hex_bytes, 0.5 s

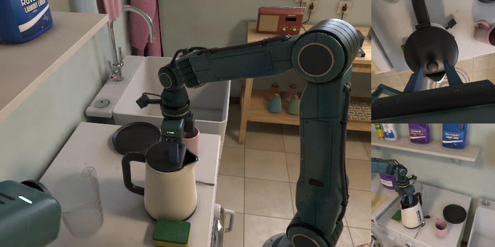R -27 536 585, 0 100 0, 16 0 99, 46. Camera 1604, 0 61 79, 100 1 0

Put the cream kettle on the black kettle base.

ADD8046FA80273D80294A
